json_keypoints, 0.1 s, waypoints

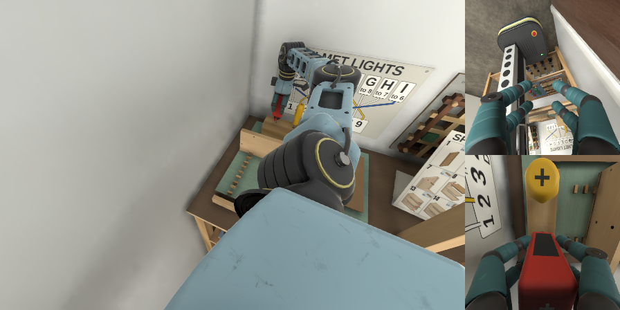R 228 -768 171, 0 1 -100, -7 100 1, 34, tips 19 -23 130, 19 27 131, -19 24 130, -19 -25 131. L 159 341 112, -3 -59 -81, 94 -28 17, 29, tips 19 22 131, 19 -23 131, -19 -23 131, -19 23 131. Base. Head -62 50. Camera 87 -70 660, 30 -57 -77, -88 -47 0
{"right": {"points": [227.8, -769.0, 291.0, 230.3, -795.0, 170.9, 226.5, -741.3, 171.2], "thumb": [19.1, -23.0, 129.8], "index": [18.6, 26.9, 130.7], "middle": [-18.6, 24.5, 130.3], "ring": [-18.6, -25.0, 130.7]}, "left": {"points": [162.2, 411.8, 209.1, 182.1, 334.3, 116.4, 135.9, 348.0, 107.9], "thumb": [19.0, 22.3, 131.0], "index": [18.6, -22.8, 130.6], "middle": [-18.6, -22.8, 130.5], "ring": [-18.6, 23.0, 130.6]}, "base": [0.0, 0.0, 0.000], "head": [-1.082, 0.871]}

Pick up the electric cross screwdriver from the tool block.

{"right": {"points": [228.1, -768.9, 295.0, 229.8, -787.7, 174.9, 227.0, -748.5, 175.2], "thumb": [18.2, 14.0, 108.7], "index": [19.6, -29.0, 84.7], "middle": [-17.6, -28.5, 87.4], "ring": [-17.6, 29.1, 86.6]}, "left": {"points": [161.2, 412.4, 208.3, 181.8, 334.5, 115.9, 134.5, 348.5, 107.1], "thumb": [19.0, 22.1, 130.3], "index": [18.6, -23.5, 130.6], "middle": [-18.6, -23.0, 130.5], "ring": [-18.6, 22.7, 130.6]}, "base": [0.9, -0.8, 0.001]}
